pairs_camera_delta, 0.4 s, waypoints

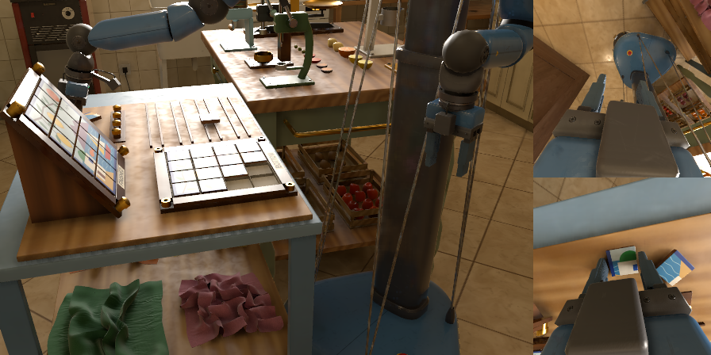R -498 -135 1329, -24 89 39, -23 -45 86, 56. L 357 -27 1019, 2 89 46, -70 -32 63, 56. Base. Camera 1399, -1 -89 -46

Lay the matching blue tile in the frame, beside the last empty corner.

R: position x=+0 y=+0 z=+0 grip=-10 | L: position x=+0 y=+0 z=+0 | base forward=+0 left=+0 turn_left=+0.0
